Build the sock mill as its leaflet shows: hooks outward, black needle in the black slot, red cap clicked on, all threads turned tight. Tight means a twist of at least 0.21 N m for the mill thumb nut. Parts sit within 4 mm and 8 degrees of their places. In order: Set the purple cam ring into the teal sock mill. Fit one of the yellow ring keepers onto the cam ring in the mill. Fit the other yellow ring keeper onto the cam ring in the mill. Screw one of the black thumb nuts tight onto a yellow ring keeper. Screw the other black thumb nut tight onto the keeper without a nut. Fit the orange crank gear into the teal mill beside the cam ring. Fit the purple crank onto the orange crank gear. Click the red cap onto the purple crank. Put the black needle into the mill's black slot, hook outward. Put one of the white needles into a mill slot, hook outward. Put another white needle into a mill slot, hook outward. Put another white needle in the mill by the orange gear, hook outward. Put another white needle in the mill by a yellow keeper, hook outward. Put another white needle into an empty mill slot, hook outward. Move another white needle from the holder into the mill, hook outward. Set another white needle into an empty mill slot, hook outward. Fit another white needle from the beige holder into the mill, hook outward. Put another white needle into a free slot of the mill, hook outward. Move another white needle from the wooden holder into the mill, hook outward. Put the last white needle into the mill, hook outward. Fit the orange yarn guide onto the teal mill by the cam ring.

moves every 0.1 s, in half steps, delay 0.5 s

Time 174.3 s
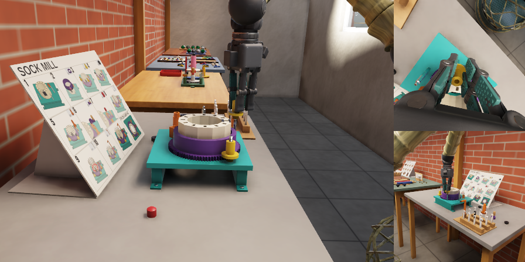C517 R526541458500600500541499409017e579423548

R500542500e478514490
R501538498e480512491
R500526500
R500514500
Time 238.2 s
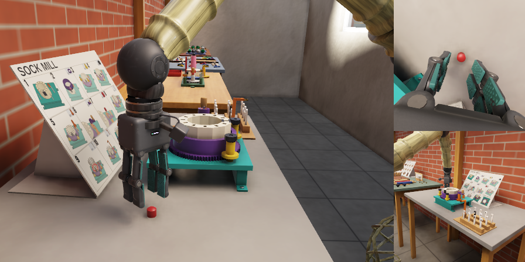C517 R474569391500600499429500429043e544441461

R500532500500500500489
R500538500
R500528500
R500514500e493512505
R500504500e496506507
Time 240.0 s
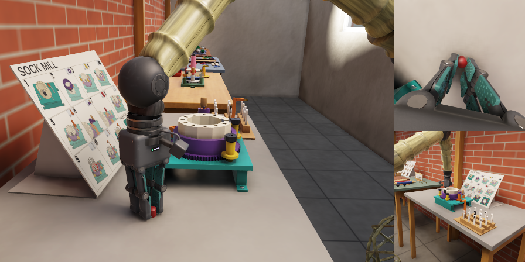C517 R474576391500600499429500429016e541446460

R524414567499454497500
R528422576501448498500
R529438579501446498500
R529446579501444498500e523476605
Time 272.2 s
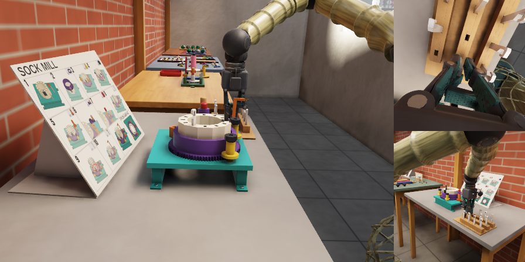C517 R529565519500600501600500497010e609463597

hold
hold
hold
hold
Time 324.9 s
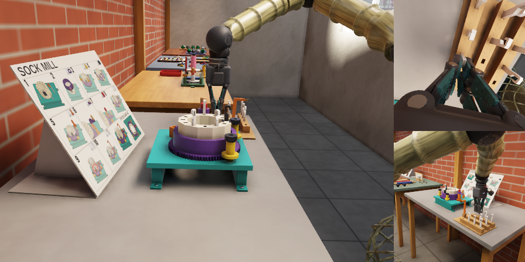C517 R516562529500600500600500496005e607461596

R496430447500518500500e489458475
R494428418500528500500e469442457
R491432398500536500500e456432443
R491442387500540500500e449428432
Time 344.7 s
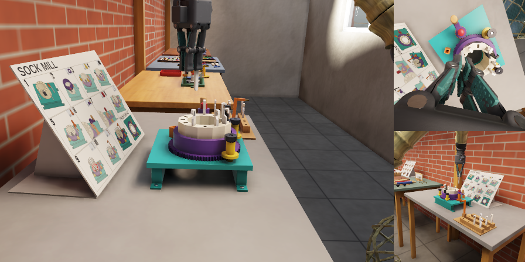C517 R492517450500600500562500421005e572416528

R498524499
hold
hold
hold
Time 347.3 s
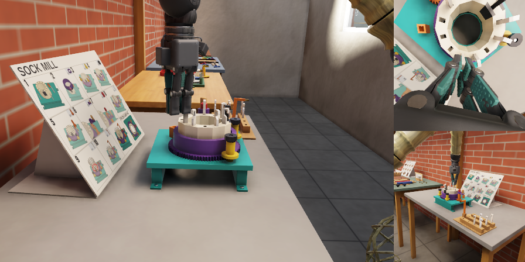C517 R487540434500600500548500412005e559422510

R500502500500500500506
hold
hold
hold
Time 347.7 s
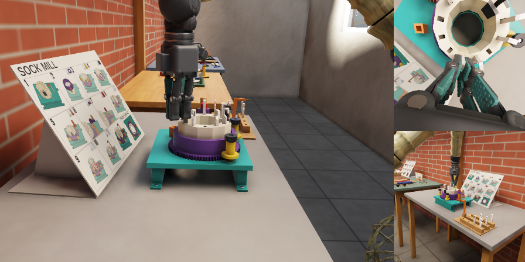C517 R487542434500600500548500412005e558423510

hold
hold
R500486500
R500470500
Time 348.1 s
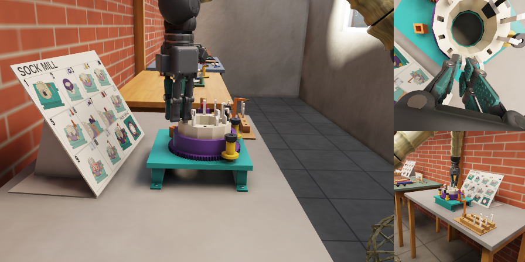C517 R487542434500600500548500412012e558423510

R501456498
R504450505500498500500
R511446529500492500500e531482538
R524446559500484500503e539486568
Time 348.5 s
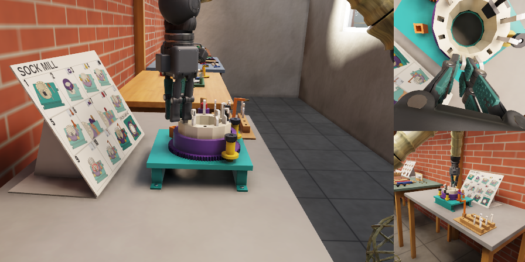C517 R487541434500600500548500412012e559423510

R538460591500476500500e550492595
R546480609501468498505e555500610
R547496619501466498500e557510615
R548504622501466498500e560518617
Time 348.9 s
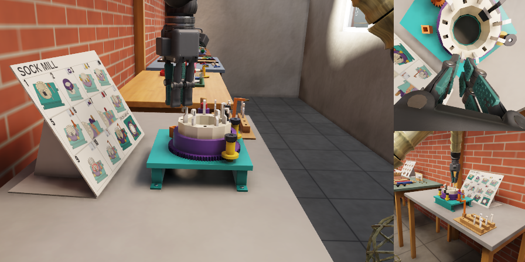C517 R488531436500600500550500414012e564419514

R551510621501466498500e561526615
R550514618500466500503e564532610
R547518619501466498500e568538608
R547522619501466498500e570546604
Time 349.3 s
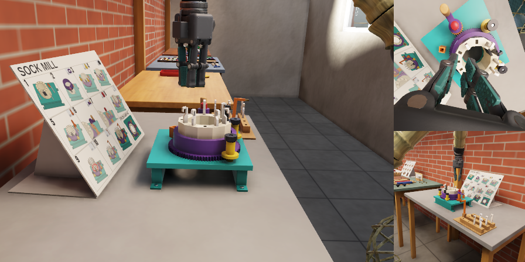C517 R497525458499600500567500426017e575419536

R548526617501468498500e572552601
R548528617503468499504e575556595
R547532616503468499500e576562589
R546536614501468498500e580570587
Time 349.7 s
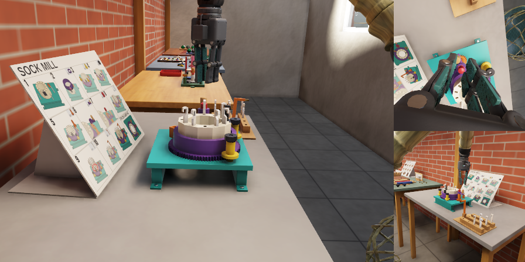C517 R507528484499600499584500445020e589425561

R546544614501468498500e582578583
R545548611503468499500e579582575
R540552596503472499500e570580563
R532554578503478499500e556572548
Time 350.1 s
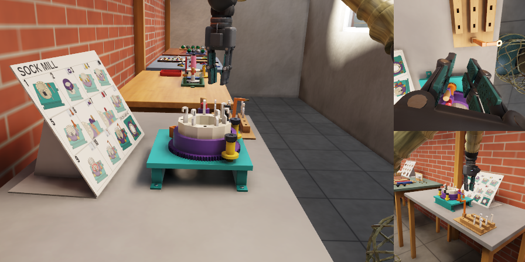C517 R517534509499600499594500467024e606438582

R521550551503486499500
R512542528501492498500
R506524510
hold
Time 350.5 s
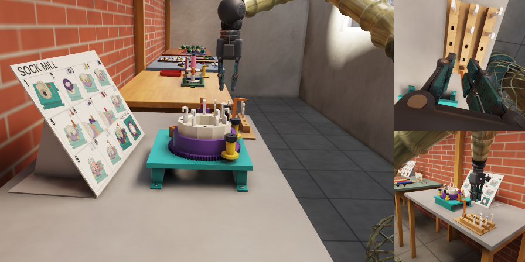C517 R526543532499600499599501489024e623456599

R500500500502500501500
hold
hold
hold
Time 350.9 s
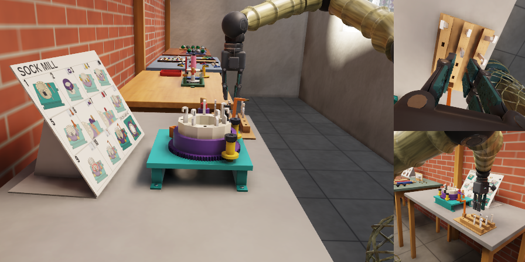C517 R529552540500600499600500496024e628464603

hold
R500498496
hold
hold
hold
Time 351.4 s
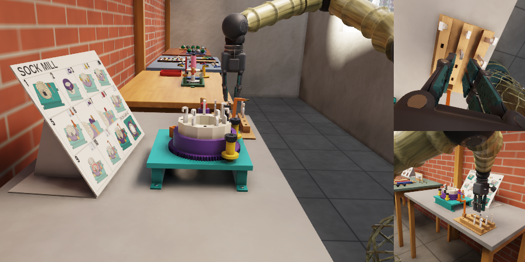C517 R529552540500600500600500496024e628464603

R500522500500500500497
R500546500500500500496
R500550500e486514501
R500538500e488510500
R501522498e495508501
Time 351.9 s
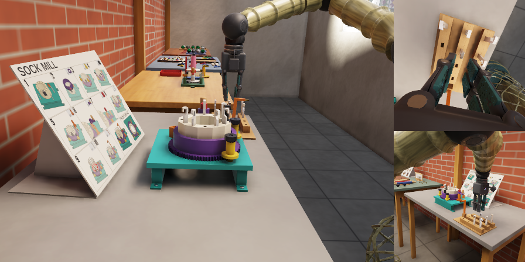C517 R529552540500600500600500496024e627463603

hold
hold
R501498498500500500480
hold
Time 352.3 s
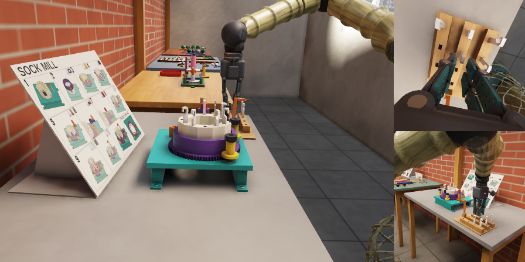C517 R529561540500600500600500496020e624465603

hold
hold
hold
hold
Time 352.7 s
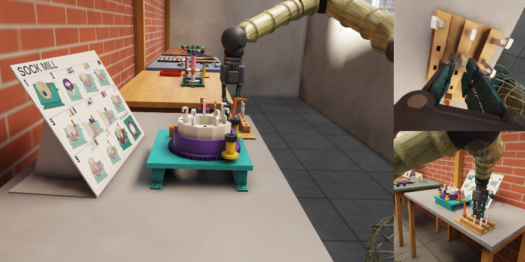C517 R529563540500600500600500496020e624466603

R500488500
R500476500
R501466498
R499460495500498500500
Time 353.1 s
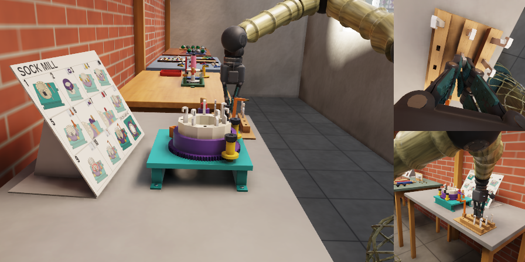C517 R529563540500600500600500496005e624466603

R494444478501496498500e494474490
R484430459501494498500e480458479
R478426434500490500500
R472428415500486500500
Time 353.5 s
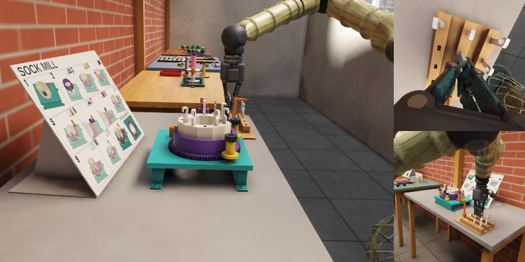C517 R529559540500600500600500496005e626465603

R467434405500484500500
R465440400500482500500e434436442
R463444399497482501500e434446442
R464448397497482501500e436450438
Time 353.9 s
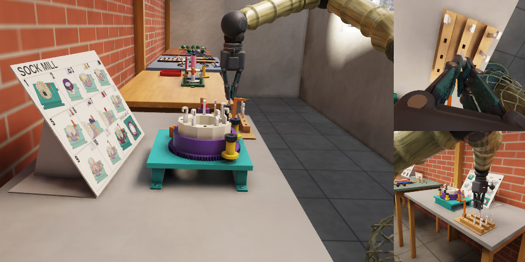C517 R527547534500600500600500500005e622456599

R464452394497482501500e435454433
R462458393500482500500e434458430
R462462393499482502500e433462427
R463468391497482501500e434468426
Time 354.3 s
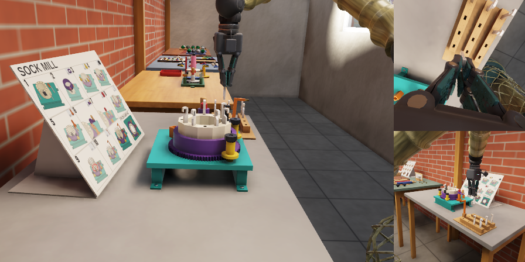C517 R520533514500600501599500512005e608441585

R462474389497480501500e433476423
R460482388499480502500e431482419
R460494388500482500500e429490418
R462510393497482501500
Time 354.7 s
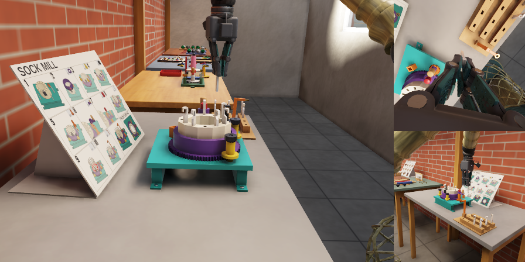C517 R513523491500600501597499526005e593431570

R469534413497484501500
R477550439499490502500
R487552467499494502500
R494544487
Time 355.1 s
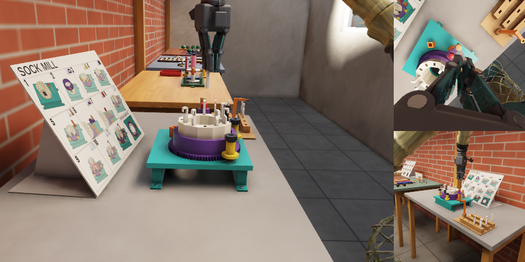C517 R505518467500600500592500539005e578427552

R498526499
hold
hold
hold
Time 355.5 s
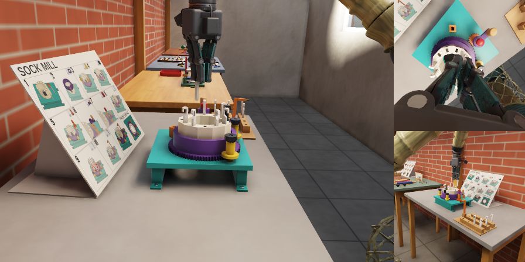C517 R499526450500600500588500548005e567428540

hold
hold
R501500503
hold
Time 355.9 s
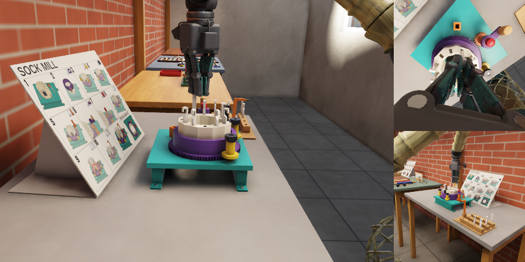C517 R499530449500600500587500548005e566429540

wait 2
R499502497
R499506497500502500500e494508503
R500510500e492510502
R500514500
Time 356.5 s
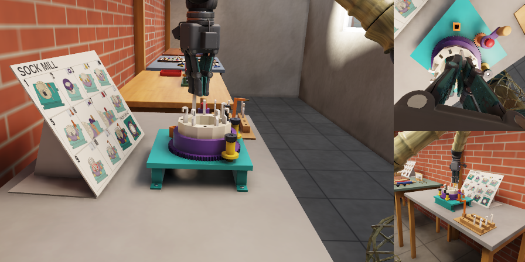C517 R499530450500600500588500548005e566430540

R501518498
R501524498
R500530500
R500534500
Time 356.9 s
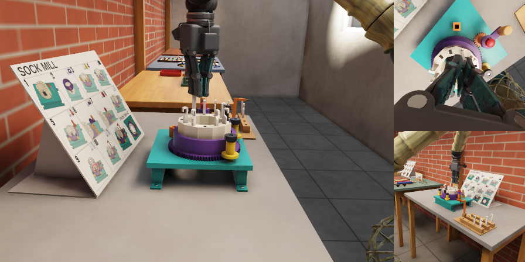C517 R498532450500600500588500548005e565431540

R500530500
R501522498
R501512498
hold
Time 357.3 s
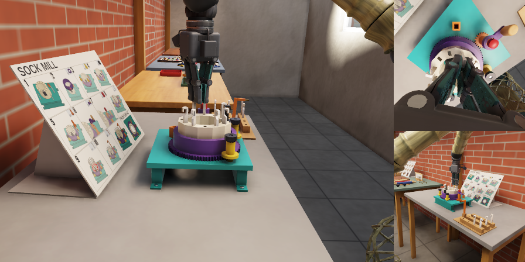C517 R498537450500600500588500548005e564432540

R500502500
hold
R500502500501500498510
R500502500501500498506
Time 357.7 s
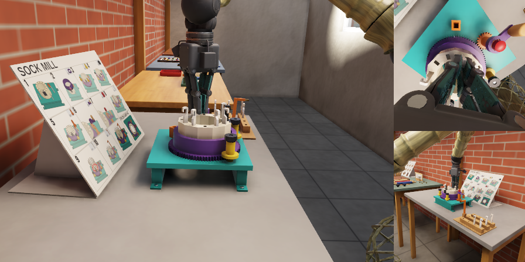C517 R499542450500600500588500548005e562433539

hold
hold
hold
hold
hold
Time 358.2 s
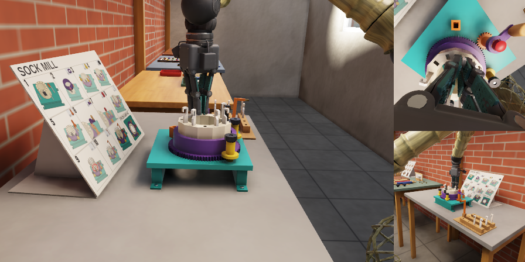C517 R498542450501600500588500548012e562433538

hold
R500486500
R500470500
R501456498e515490511
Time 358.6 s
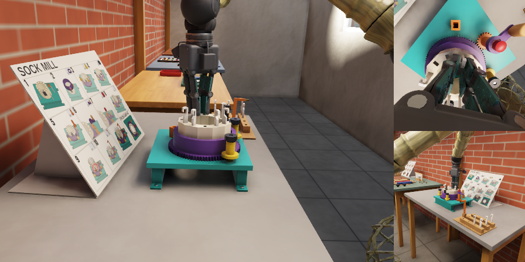C517 R498542450501600500588500548012e562434538

R502450504
R514448529500504500500
R529450558500510500504
R546464588500516500500e571488577
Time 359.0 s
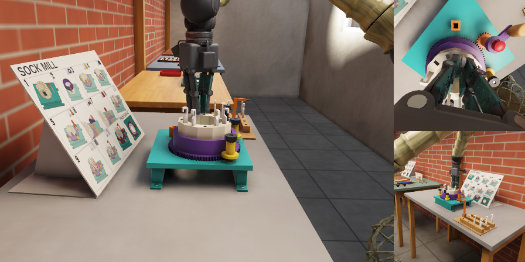C517 R498539450501600500588500548012e563432539

R552484608500518500500e578502593
R555502614500520500500e583510593
R557510615501520498504e585516592
R557514613501518498500e586524588
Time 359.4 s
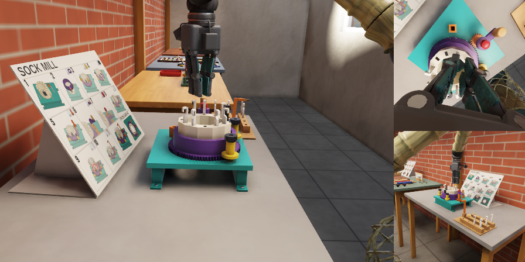C517 R501528456500600500590500544015e571429545

R556520612501518498500e587532586
R555524614503520499500e588540584
R556528612503520499504e590548581
R557532611501518498500e593558578
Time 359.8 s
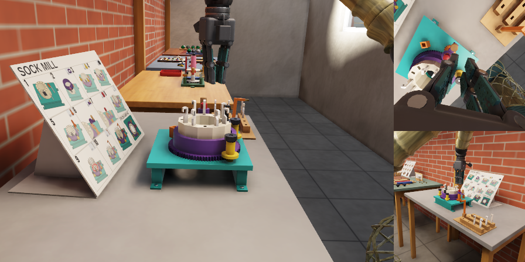C517 R513527480500600499595501531020e588431566

R554536611501518498500e594568577
R552542610503518499500e592580573
R551548605503518499500e590590568
R547552591503516499500e580594557
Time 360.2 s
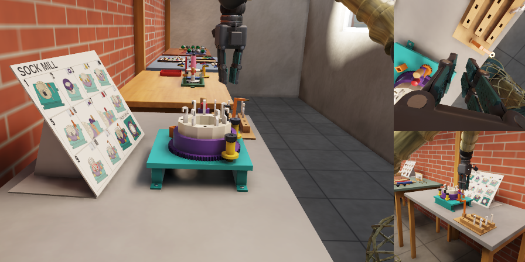C517 R525532504499600499598501518024e608439584

R538552575503514499500e564592546
R525550549e539584533
R513544526503504499500e517574523
R505526512e504538509
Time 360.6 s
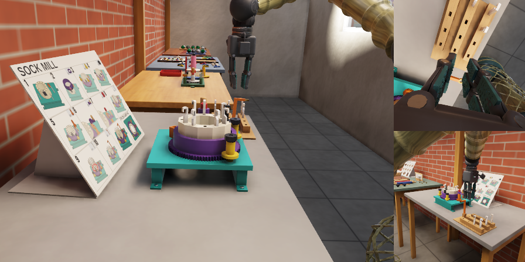C517 R536541528499600499600501505024e629457601

R502508504503502499500e499510502
R501498498
hold
hold
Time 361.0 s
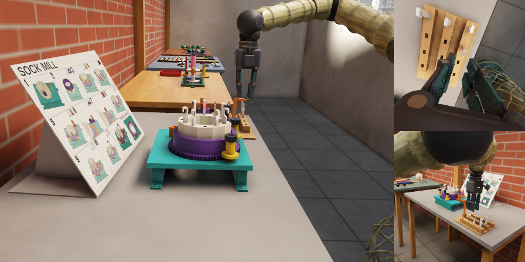C517 R542551539499600499600501498024e639477609

hold
R500522500e497524505
R500544500500500500496e493540508
R500552500
